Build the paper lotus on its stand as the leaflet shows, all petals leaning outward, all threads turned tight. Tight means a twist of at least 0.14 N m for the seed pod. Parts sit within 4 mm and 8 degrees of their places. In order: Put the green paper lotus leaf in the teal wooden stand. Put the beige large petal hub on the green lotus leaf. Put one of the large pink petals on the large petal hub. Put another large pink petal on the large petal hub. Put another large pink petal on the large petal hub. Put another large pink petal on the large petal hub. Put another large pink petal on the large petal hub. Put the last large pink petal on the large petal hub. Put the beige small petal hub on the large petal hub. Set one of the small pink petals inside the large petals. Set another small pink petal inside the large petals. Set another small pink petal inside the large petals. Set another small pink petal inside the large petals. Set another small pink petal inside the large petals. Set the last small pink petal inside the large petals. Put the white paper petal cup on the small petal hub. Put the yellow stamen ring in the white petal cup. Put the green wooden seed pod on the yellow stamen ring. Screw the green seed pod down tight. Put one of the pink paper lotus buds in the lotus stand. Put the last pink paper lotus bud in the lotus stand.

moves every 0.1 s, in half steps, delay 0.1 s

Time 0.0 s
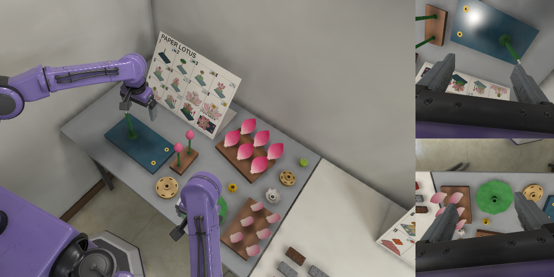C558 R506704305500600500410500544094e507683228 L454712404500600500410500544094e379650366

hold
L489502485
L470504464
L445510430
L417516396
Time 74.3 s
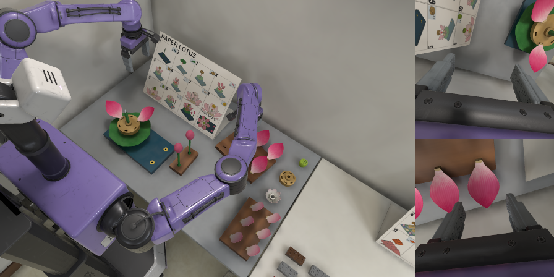C558 R563747425523595519434500575069e529687334 L446705462500600498457498410094e381633412

L496528608504434500500
L500526564502460500500
R500500500
hold
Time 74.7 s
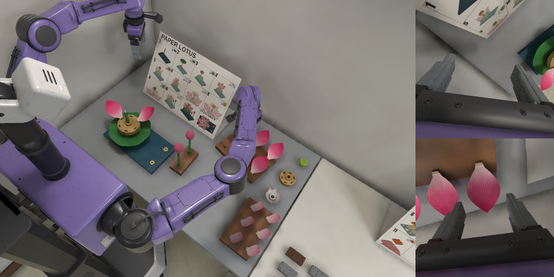C558 R562749425523595519435501576069e529688334 L445708481499600499496499400094e391642418

hold
hold
R500518502502502500500
R500536502502504502500
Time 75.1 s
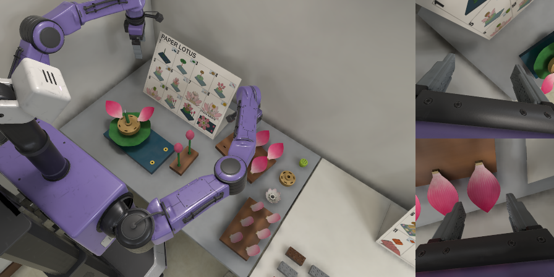C558 R562749425523595519435501576069e529688334 L445709483500600499500499400094e391643419

R502552502
R502554500
R500540500
hold
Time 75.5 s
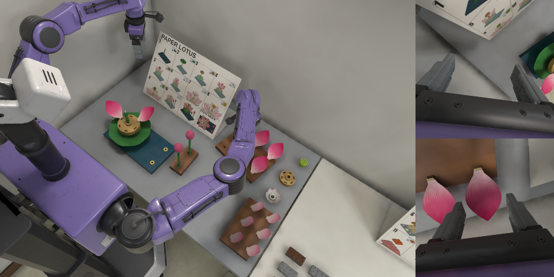C558 R563755426523595520436500577069e528690335 L445709483500600500500500400094e391643419

R498508500
hold
hold
R500500500500500500481
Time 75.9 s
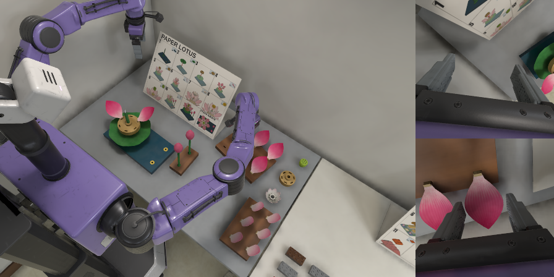C558 R563758425523595520436499577069e528691335 L445709483500600500499500400094e391643419

hold
hold
hold
hold
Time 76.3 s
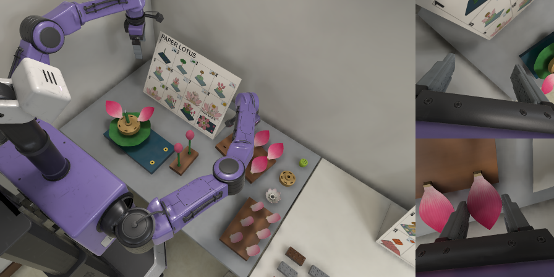C558 R563758426523595520436499577054e528691335 L445709483500600500499500400094e391643419

hold
hold
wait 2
R500496500
R500474500
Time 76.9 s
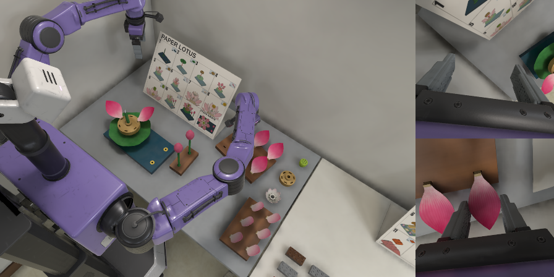C558 R563758426523595520436499577051e528691335 L445709483500600500499500400094e391643419

R500444500
R500404500e505464490
R498372500e503452492
R486344499500498500500e501438490
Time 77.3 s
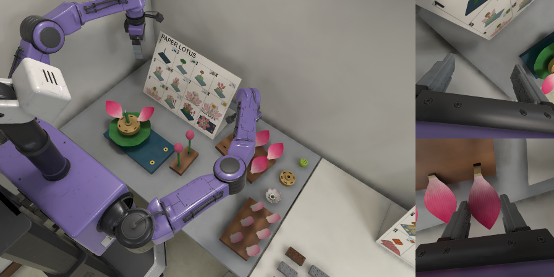C558 R562749426523595520436499577051e528688334 L445709483500600500499500400094e391643419

R470330500500494500500e497428490
R440328502500490498500e493420487
R412338504500484498500e491426487
R377360507500480498500e487430489
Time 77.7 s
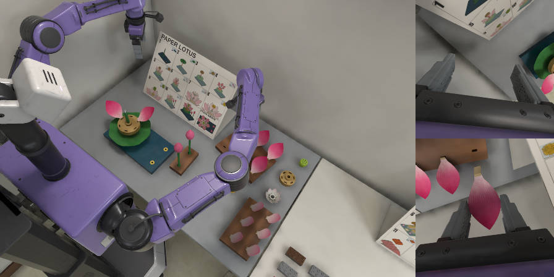C558 R558724426522595521433499575051e528678332 L445709483500600500499500400094e391644419

R353386508500476500500e487442491
R333416508502472500500
R319440509502470500500
R311462509502468500500e479464511
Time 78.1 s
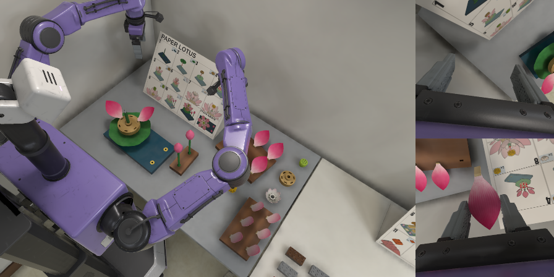C558 R536706427520595525425499566051e527668331 L445709483500600500499500400094e391644419

R307480508500468500500e475474520
R303498508500468500500e470480530
R303510510502466500500e465484538
R305522508502466500500e459486543
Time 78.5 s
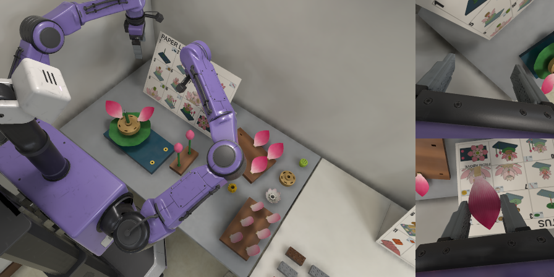C558 R507703428517594528415500552051e523663333 L445709483500600500499500400094e391644419

R307530508502466500500e454494551
R309540507502468500500e448500556
R311548509502468502500e442506562
R313558507502470502500e435514566
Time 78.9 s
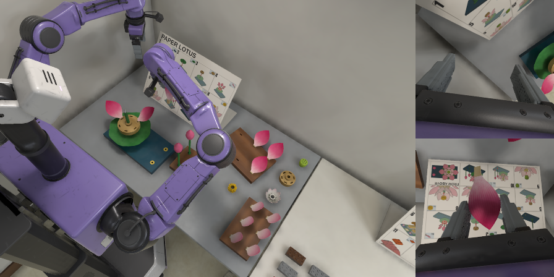C558 R477707430512594532407500536051e516661340 L445709483500600500499500400094e391643419

R319566507502470502500e431522567
R331578506502472502500e431530565
R353584506504474500500e434536559
R396584503e453538545 L500500500
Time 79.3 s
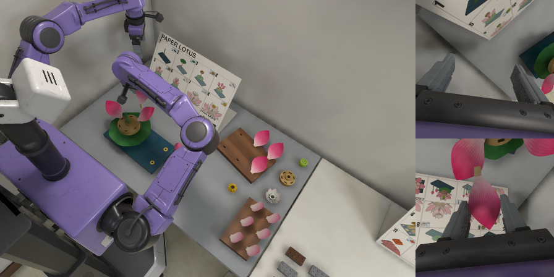C558 R450718431507594534402499521051e506664350 L445709483500600500499500400094e391644419

R438574502502488500500
R474550500
R492528501
hold
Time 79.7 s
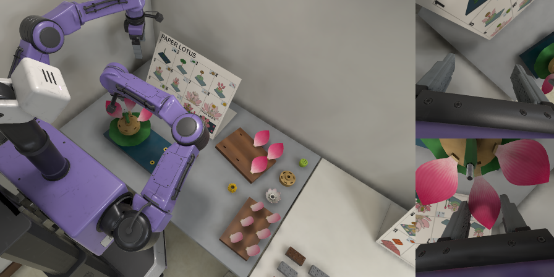C558 R439728431504594535401499515051e499669356 L445709483500600500499500400094e391643419

hold
R500500500
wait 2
R504504502496504502500
R504508504492508501500
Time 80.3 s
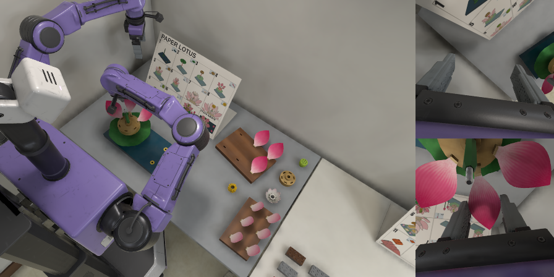C558 R439729431504594535401499515051e499670357 L445709483500600500499500400094e391643419

R504512504492508501500
R502516504
R502518502
R502518500
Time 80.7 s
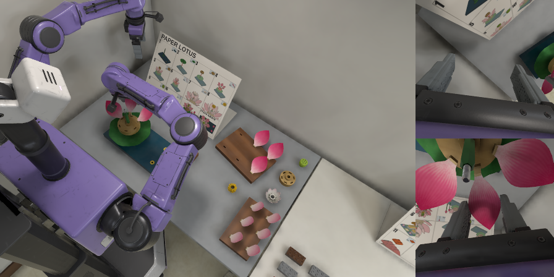C558 R439731432505595532402499518051e498670357 L445709483500600500499500400094e391643419

R502520498
R500520498
R500520498
R500516498
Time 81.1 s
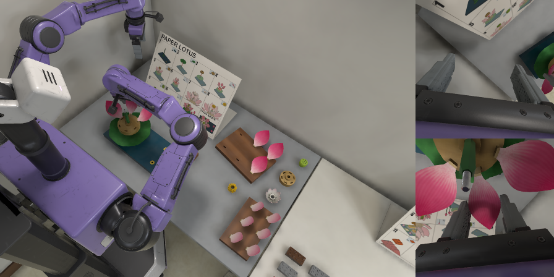C558 R440734432505595531402499518051e498671358 L445709483500600500499500400094e391643419

hold
hold
hold
hold
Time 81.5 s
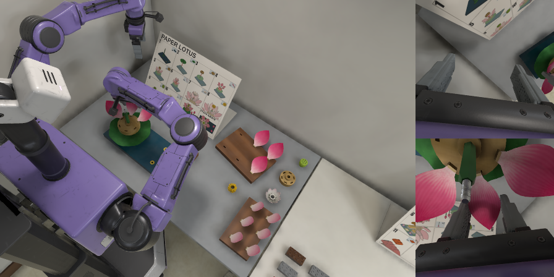C558 R440736432505595531402499518051e498672358 L445709483500600500499500400094e391643419

R500500500500500500515
hold
hold
hold
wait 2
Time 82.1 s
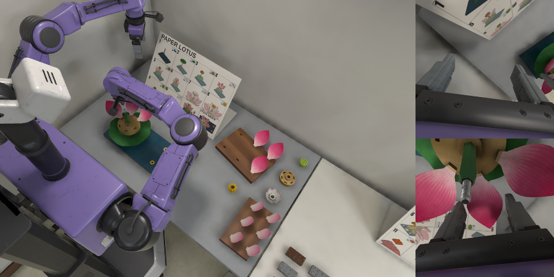C558 R440736432505595531402499518066e498672358 L445709483500600500499500400094e391643419

R500472500e500494498
R502446500e500482494
R512426499500502500500e505470488
R528424494500506500500e515466481
R573436487498512500500e543470465
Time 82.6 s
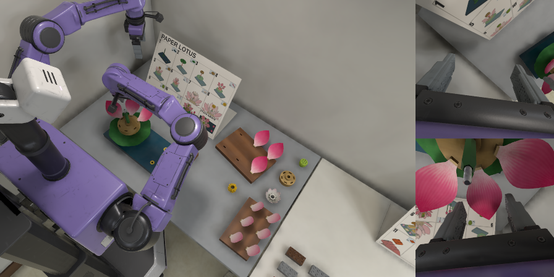C558 R440730432505595531402499518066e498670357 L445709483500600500499500400094e391644419

R618450480498518500500e568476449
R660470475498522500500e591486430
R683484471500524500503e598496423
R691498469500526500500e598506415
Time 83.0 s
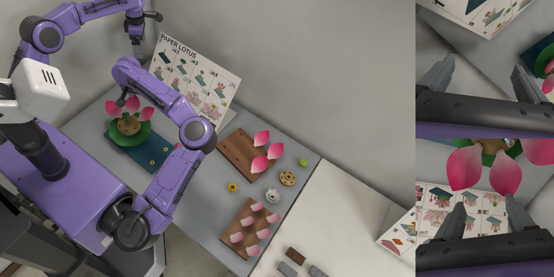C558 R454721430507595531403499526066e507666351 L445709483500600500499500400094e391644419

R695506468498528500500e590514414
R695514468498528498500e580520415
R695518466498528498500e570524419
R695522468498528498500e562528422
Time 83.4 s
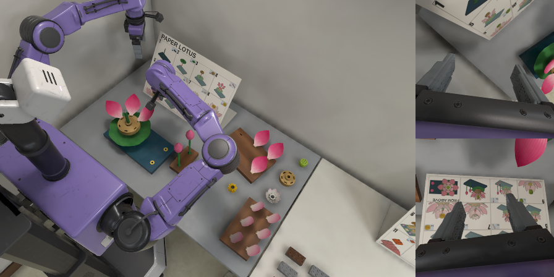C558 R484721425511595529408499539069e522667337 L445709483500600500499500400094e391643419

R695524468498528498500e553530426
R693528467498528500500e545532433
R693534467498528500500e536532440
R691536467498528500500e530534448
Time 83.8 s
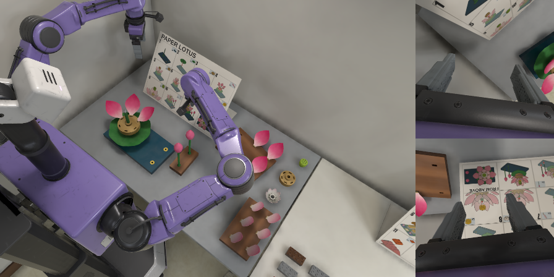C558 R513725420515595527415499552069e531672326 L445709483500600500499500400094e391643419

R691542467498528498500e523534460
R689548467500528498500e518536467
R687554467500526498500e514538479
R679566468500526498500e509542493
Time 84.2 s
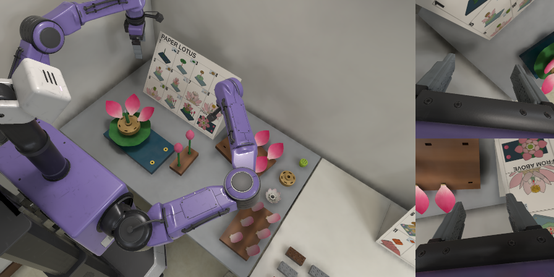C558 R543731416519595523423499564069e535677319 L445709483500600500499500400094e391644419

R669576470500524498500e505546510
R632582477500520498500e501548516
R593578485
R549558491500506498500
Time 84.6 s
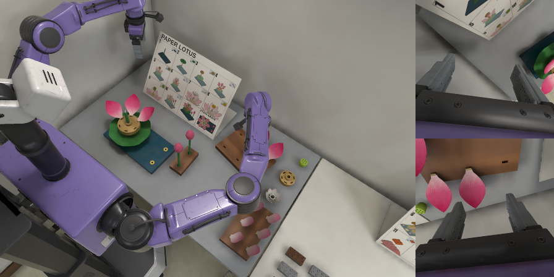C558 R569741411522595520432500574069e536684319 L445709483500600500499500400094e391643419

R522532498
hold
hold
hold
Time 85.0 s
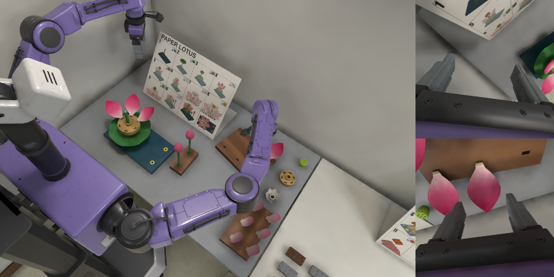C558 R576749410523595520434500575069e536688320 L445709483500600500499500400094e391643419

hold
hold
hold
R498498502
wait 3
R500518500500502500500
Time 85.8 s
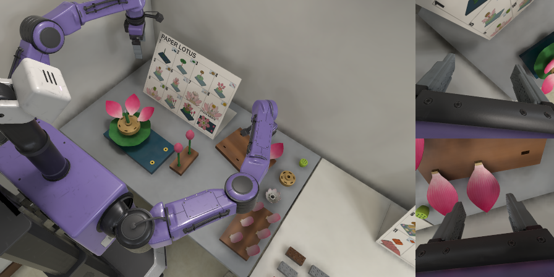C558 R575749410523595520434500575069e535688320 L445709483500600500499500400094e391643419

R502536502500504500500
R502554502
R502554502
R502540500
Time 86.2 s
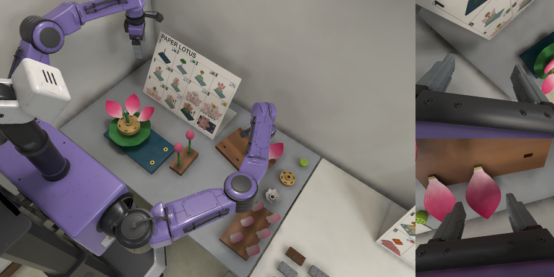C558 R576754411523595519436500576069e535689321 L445709483500600500499500400094e391643419

R500524498
hold
hold
hold
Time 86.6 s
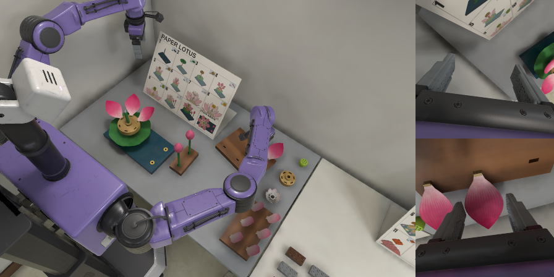C558 R576758410523595519436500577069e535691322 L445709483500600500499500400094e391643419

R500500500500500502481
hold
hold
R500498500500500500500
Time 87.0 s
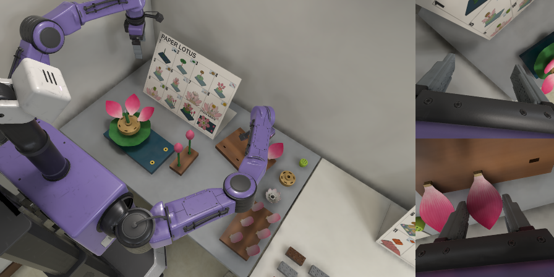C558 R576758410523595519436500577055e535691322 L445709483500600500499500400094e391643419

hold
hold
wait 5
R498496500
R498474500
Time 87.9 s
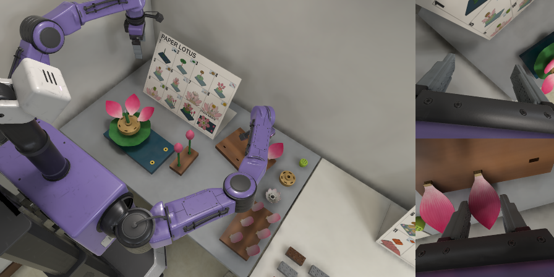C558 R576758410523595519436500577050e535691322 L445709483500600500499500400094e391643419

R496448500500498500500
R480420501500490500500e507472484
R458404501500478500500
R418396502500458500500
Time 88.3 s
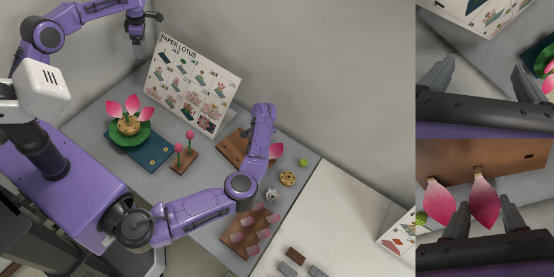C558 R575752410523595520435500576050e535688321 L445709483500600500499500400094e391643419

R384394502500440500500
R354398502500426500500e510462449
R336404500502418500500e509474459
R328414498502414500500
